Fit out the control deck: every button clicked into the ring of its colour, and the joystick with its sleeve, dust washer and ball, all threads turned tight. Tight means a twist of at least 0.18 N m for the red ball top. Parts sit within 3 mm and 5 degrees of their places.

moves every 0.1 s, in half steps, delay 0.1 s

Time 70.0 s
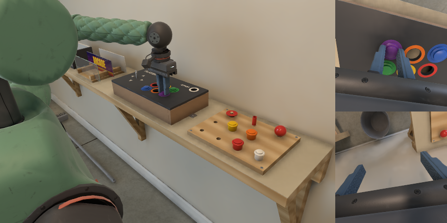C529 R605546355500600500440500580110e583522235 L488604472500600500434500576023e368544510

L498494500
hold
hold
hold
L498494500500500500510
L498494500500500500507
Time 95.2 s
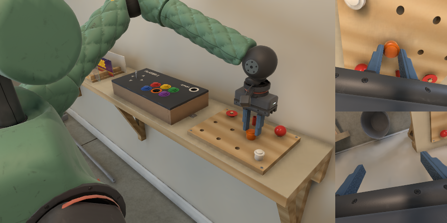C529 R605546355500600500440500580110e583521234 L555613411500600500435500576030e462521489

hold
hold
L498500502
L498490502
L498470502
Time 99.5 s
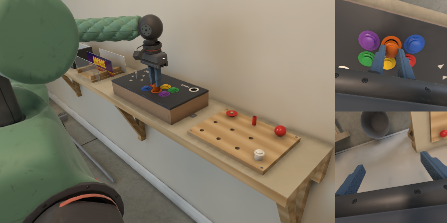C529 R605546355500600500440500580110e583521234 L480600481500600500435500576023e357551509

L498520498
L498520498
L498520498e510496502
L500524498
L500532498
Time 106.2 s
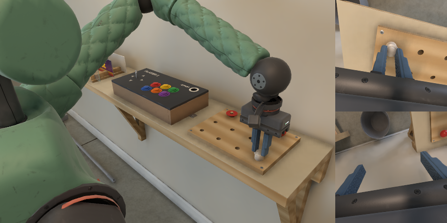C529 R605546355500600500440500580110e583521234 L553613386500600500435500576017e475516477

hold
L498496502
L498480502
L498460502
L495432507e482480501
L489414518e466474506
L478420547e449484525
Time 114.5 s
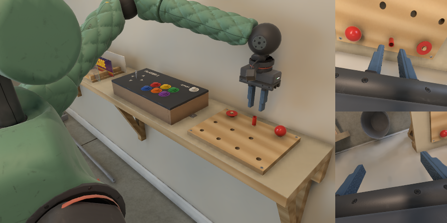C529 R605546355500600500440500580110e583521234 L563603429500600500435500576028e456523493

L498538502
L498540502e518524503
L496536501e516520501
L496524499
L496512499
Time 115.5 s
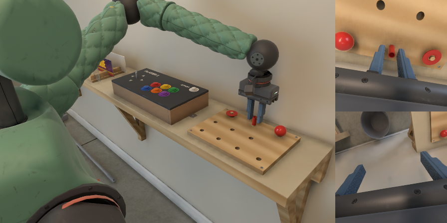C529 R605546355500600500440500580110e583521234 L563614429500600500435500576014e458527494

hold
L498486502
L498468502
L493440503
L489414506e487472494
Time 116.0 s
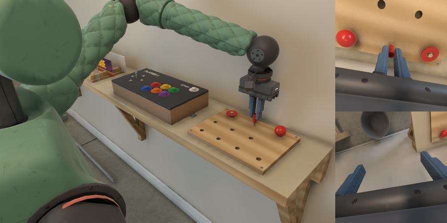C529 R605546355500600500440500580110e583521234 L563610429500600500435500576012e458526494

L476406518e470468499
L455408537e445474513
L433434555e426492528
L419458567e415506536
L410480573e408516539
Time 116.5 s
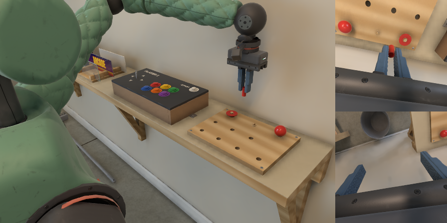C529 R605546355500600500440500580110e583521234 L552589438501600501435500576012e443518496

L410494573500500502500e408524537
L410496575e405528534
L412500574e405532530
L412500574e404534528
L410498575e402536523
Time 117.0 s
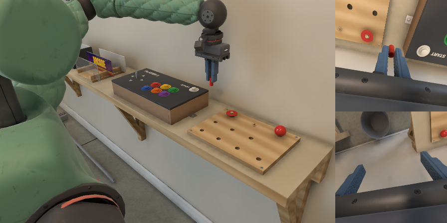C529 R605546355500600500440500580110e583521234 L529588458500600500435500576012e414524506

L410498575e401540519
L407500577e400544515
L410498575e403544509
L412496574e408546506
L412498572e410550502
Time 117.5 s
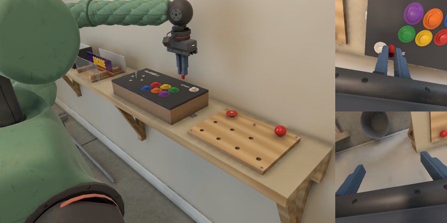C529 R605546355500600500440500580110e583521234 L505588478501600500435500576012e385534510

L412498572e411552499
L412498574e416550493
L410498575e417550489
L412498572
L412498572
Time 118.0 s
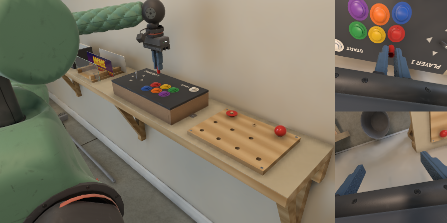C529 R605546355500600500440500580110e583521234 L481588498501600500435500576012e358549509

L416498571
L419498567
L429498557
L446498543
L470496523
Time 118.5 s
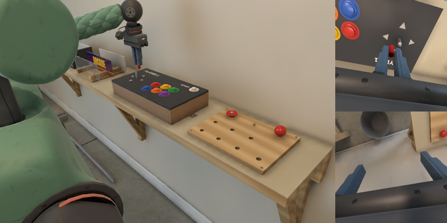C529 R604546355500600500440500580110e583521234 L460589516500600500435500576012e339564504

L488496508
hold
hold
hold
hold
hold
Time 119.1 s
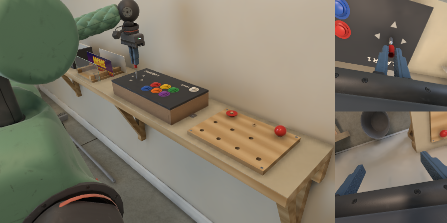C529 R605546355500600500440500580110e583521234 L457589519500600500435500576012e336567502

L501494496
hold
hold
hold
L499514496
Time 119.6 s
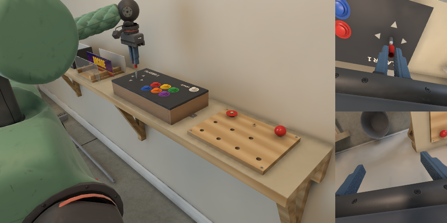C529 R605546355500600500440500580110e583521234 L457589518500600500435500576012e336567503

L497528495
L499528496
L499518496
L499518496
L498520498
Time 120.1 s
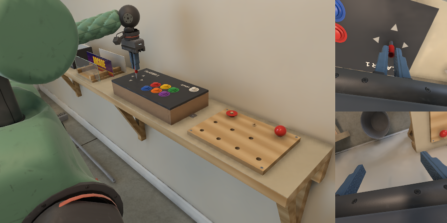C529 R604546355500600500440500580110e583521234 L457595518500600500435500576012e335569502

L500522498
L500520498
L500514498
L499506496e504490501
L499500496
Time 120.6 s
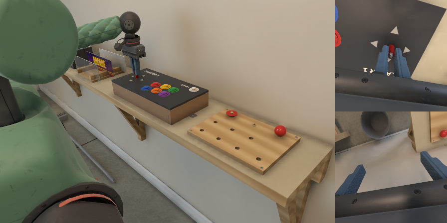C529 R605546355500600500440500580110e583521234 L457601518500600500435500576012e334571502

hold
hold
L500496498
L500496498500500500518
hold
hold
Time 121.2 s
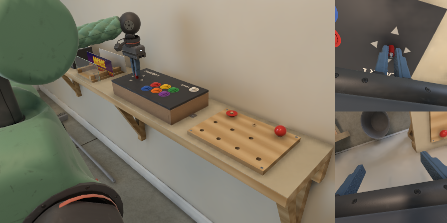C529 R605546355500600500440500580110e583522234 L457601518500600500435500576016e334570502

hold
L498494498
L501478496
L505462493
L527452476
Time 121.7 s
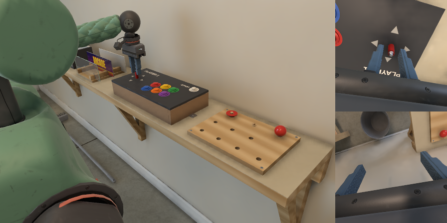C529 R604546355500600500440500580110e583522234 L457598518500600500435500576030e334569502

L548452458500500500521
L569468441
L579490433
L584504429e579442524
L584508429e586440521
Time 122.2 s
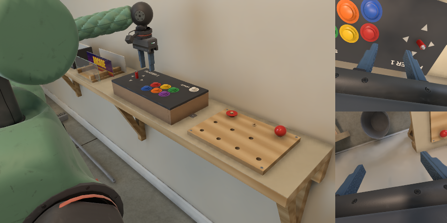C529 R605546355500600500440500580110e583522234 L474592505500600500435500576051e347558506

L583508431e592442518
L584510429e598448517
L584510429e601452514
L585510430e606452511
L585510430e608456507
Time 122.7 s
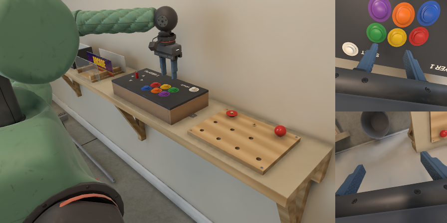C529 R605546355500600500440500580110e583521234 L496595487500600500435500576051e369544511

L584510429e611462503
L581510431e609470501
L581508433e612470495
L583508431e616470490
L581510431e616476486
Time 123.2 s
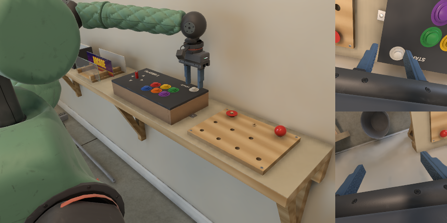C529 R605546355500600500440500580110e583521234 L519598469500600500435499576051e397533511

L583510431e619482482
L581510433e615486480
L578512437e610490477
L572512440e602494475
L553514454e581502480
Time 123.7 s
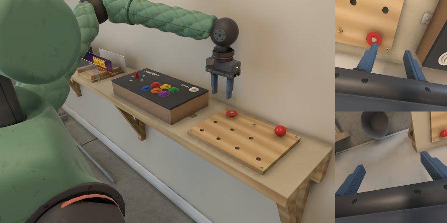C529 R605546355500600500440500580110e583521234 L542602451500600500435500576051e426527506

L531514473
L514508488
hold
hold
hold
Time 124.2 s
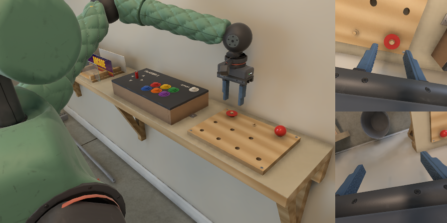C529 R605546355500600500440500580110e583521234 L548605446500600500435500576051e437527503

hold
hold
L496498501
L495498503
hold
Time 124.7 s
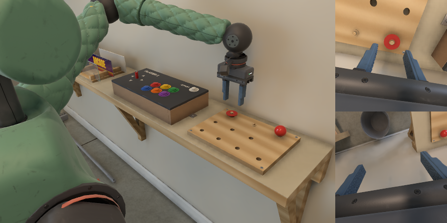C529 R605546355500600500440500580110e583521234 L548605446500600500435500576051e437527503

hold
hold
L496512499
L496528499
L498542502
L498544502e520524503
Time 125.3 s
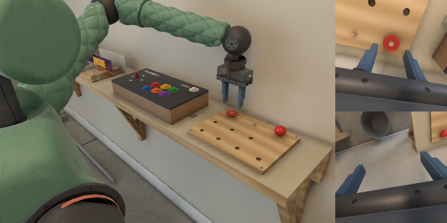C529 R605546354500600500440500580110e583521234 L548608446500600500435500576051e437528503

L498538500e518522503
L496526499e516516501
hold
L498500502
hold
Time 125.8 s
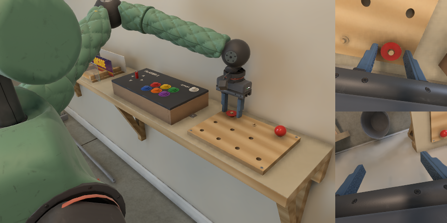C529 R605546355500600500440500580110e583521234 L548617446500600500435500576051e439532504

L498498500500500500479
hold
hold
hold
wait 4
L498480502
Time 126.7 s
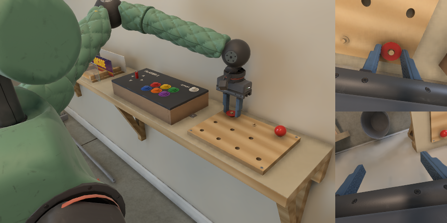C529 R605546355500600500440500580110e583521234 L548617446500600500435500576039e439532504

L498458502
L493432505
L484416509e478474496
L465414524498500498500e453476504
L444426541496500497500e430492514
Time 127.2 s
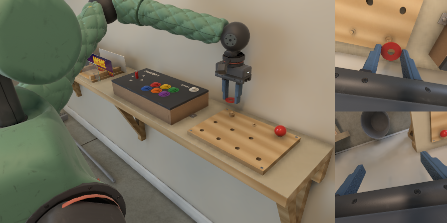C529 R605546355500600500440500580110e583521234 L546602448500600500435500576039e435527503

L427450556496500497500e413510523
L418472565496500497500e406522524
L417488567e406532524
L417494567496500499500e407536520
L415498566496500499500e401540519
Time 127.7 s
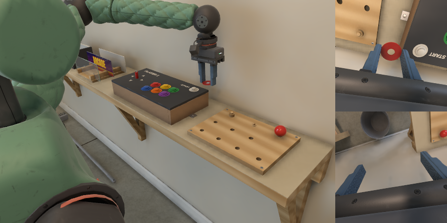C529 R605546355500600500440500580110e583521234 L527593463503600497435504576039e409529509

L413498566496500497500e400544515
L411500566498500498500e401548511
L415500566498500498500e406548506
L417498567496500497500e409546500
L415498566e409548496
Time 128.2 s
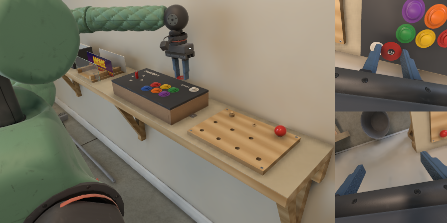C529 R605546355500600500440500580110e583521234 L504593481506600494435508576039e380540512

L416498564498500498500e416548491
L416498564498500498500e419550488
L415496566496500497500e419554486
L416498564e428550483
L415498566496500499500e432552482
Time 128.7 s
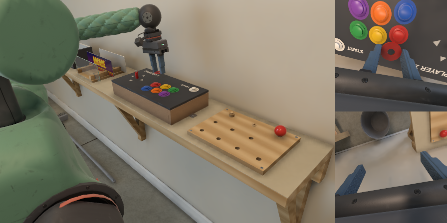C529 R605546355500600500440500580110e583521234 L481593499509599491435513575039e354555508

L418498565e436550481
L420498563498500498500e441542477
L427498556498500498500
L442496543496500497500
L463496526
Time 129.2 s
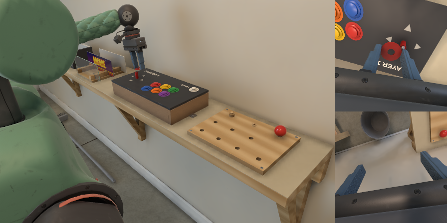C529 R604546355500600500440500580110e583522234 L460594516511599488436516575039e335569502

L481496513
L496496501500500500500
hold
hold
hold
hold
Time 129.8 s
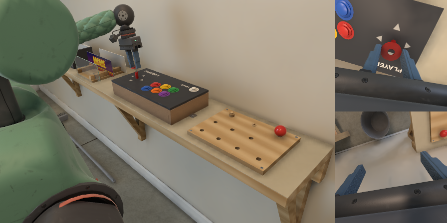C529 R605546355500600500440500580110e583522234 L457593519511598487436517575039e331572500

L501496496
L501496494
hold
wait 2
L498502498
L498508498
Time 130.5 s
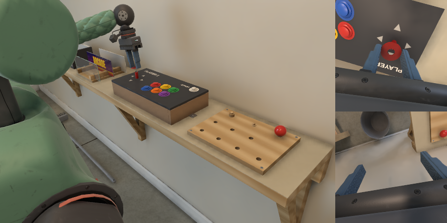C529 R605546355500600500440500580110e583521234 L457593519511598487436517575039e331572500

L501512496
L501512496
L498510498
L498506498
L501504496
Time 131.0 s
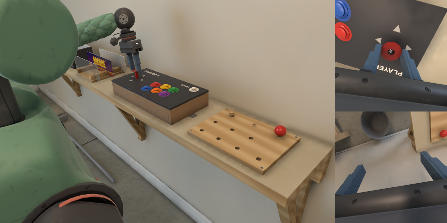C529 R605546355500600500440500580110e583521234 L457597519511598487436517575039e331573500

L501502494
L501502494
L501502496
hold
L500500498
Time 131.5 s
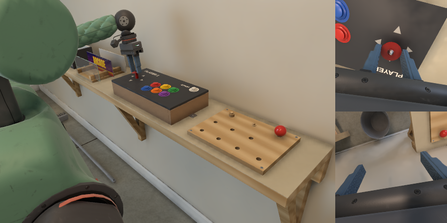C529 R605546355500600500440500580110e583521234 L457599518511598487436517575039e331573500

L500500498504500503500
L498502498506500503500
L498500498504500503500
hold
hold
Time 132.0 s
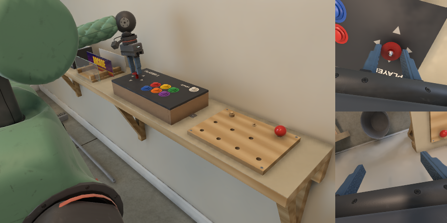C529 R605546355500600500440500580110e583522234 L457600518510599489436515575039e331573500

L498500498506500503500
L498504498509500506500
L501508496509500508500
L501510496509500508500
L498512498509500508500
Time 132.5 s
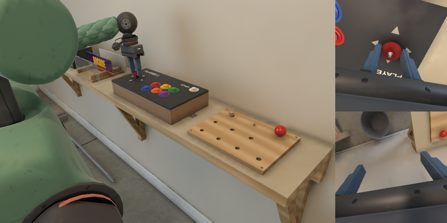C529 R604546355500600500440500580110e583521234 L457601518506600494435509576039e332572501

L498514498507500507500
L498512498505500505500
L500508498506500503500
hold
L501498496
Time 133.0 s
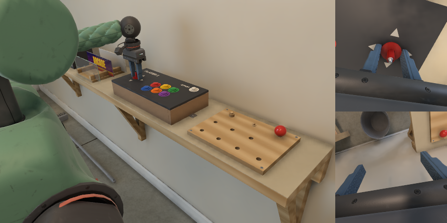C529 R605546355500600500440500580110e583521234 L457605518500600500435500576039e334572501

hold
hold
L498498498500500500511
hold
hold
hold
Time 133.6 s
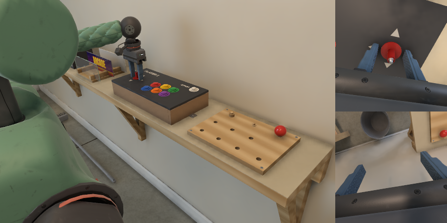C529 R605546355500600500440500580110e583521234 L457605518500600500435500576050e334572501

L498488498
L498472498
L508448491
L520428477
L541430461500500500497e548446519
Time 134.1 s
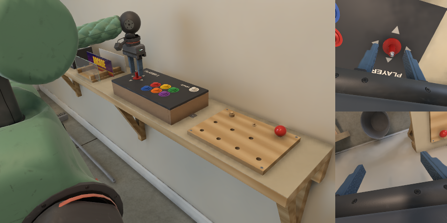C529 R604546355500600500440500580110e583521234 L458598517500600500435500576050e335570502

L563456442
L578478428
L580496425
L583502423
L580504427e588444520
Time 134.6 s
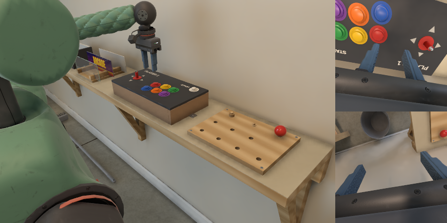C529 R605546355500600500440500580110e583522234 L477591501500600500435500576047e350557507

L581504423e595442517
L581504423e597448515
L583506423e603454512
L582504425e606456509
L582504425e611458503
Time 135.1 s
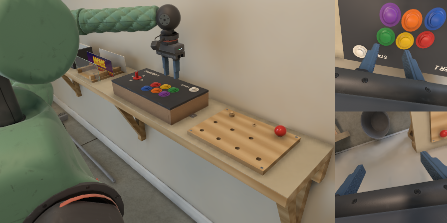C529 R605546355500600500440500580110e583521234 L499593482500600500435500576047e373543511

L580504427e610460499
L578504424e612464495
L580502425e615468492
L580504429e614472488
L580504429e615476482
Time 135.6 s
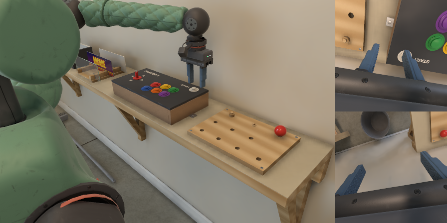C529 R605546355500600500440500580110e583521234 L521595462500600500435500576047e401532510

L580504425e616478478
L578504426e616484474
L578504426e615486470
L580506427e616492466
L580506429e610494463
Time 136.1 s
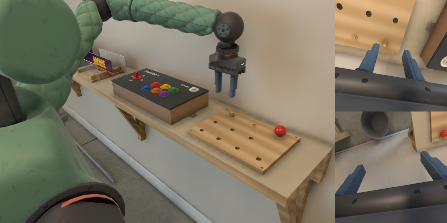C529 R605546355500600500440500580110e583521234 L543596442500600500435500576047e430525504

L580504429e609496458
L578502428e606500454
L578504426e606504450
L578506428e603506447
L573506434
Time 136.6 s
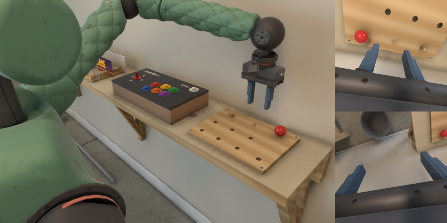C529 R605546355500600500440500580110e583521234 L565599423500600500435500576047e457522492

L560508446
L541510461
L522510478
hold
L498498500
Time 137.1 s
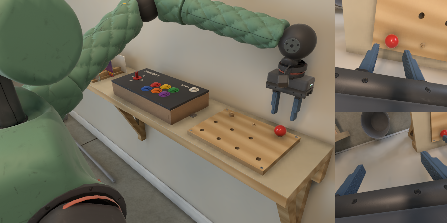C529 R605546355500600500440500580110e583521234 L578602412500600500435500576047e474524482

hold
hold
hold
L498498502
L495498505
